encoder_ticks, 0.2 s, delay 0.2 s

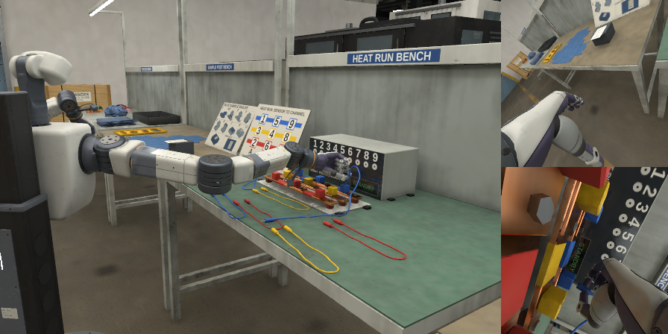R joints 109 108 -104 69 21 -40 -10, 250 -972 905, -38 -86 -35, 92 -40 0, 1, tips 17 36 106, 19 58 108, 6 45 62, -10 42 56, -22 42 51. L joints 89 36 -66 105 61 -97 60, 582 128 944, 0 0 -100, -100 0 0, 96, tips 15 12 123, 21 -106 124, 4 -106 125, -13 -107 122, -28 -104 102. Torso joints 509. Base. Camera -1062 -751 1252, 97 9 -23, 9 -100 0
3287,3281,870,2838,2283,1588,1929,1,17,36,106,19,58,108,6,45,62,-10,42,56,-22,42,51,3062,2459,1298,3237,2742,948,2733,96,15,12,123,21,-106,124,4,-106,125,-13,-107,122,-28,-104,102,509,0,0,2048

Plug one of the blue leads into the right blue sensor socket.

3301,3286,862,2859,2274,1570,1933,0,18,40,104,20,53,105,6,44,63,-11,42,56,-21,41,52,3062,2459,1298,3237,2741,948,2733,96,15,12,123,21,-106,124,4,-106,125,-13,-107,122,-28,-104,102,509,0,0,2048
